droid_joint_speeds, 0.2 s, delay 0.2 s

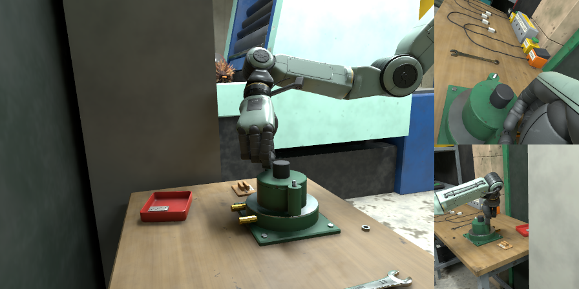R joints 9 35 69 37 -95 -64, 697 37 916, -9 5 -99, 46 89 1, 2, tips 22 40 129, 24 68 132, 8 53 89, -13 48 80. Torso joints 693. Camera 896 643 1110, -14 -97 -21, -99 15 -5

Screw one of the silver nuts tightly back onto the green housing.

[-0.05, -0.43, 0.76, -0.35, 0.44, 1.21, 1.00, 0.002, 0.019, -0.009, 0.005, -0.012, -0.005, 0.000, 0.000, -0.008, 0.000, 0.000, -0.008, 0.000]
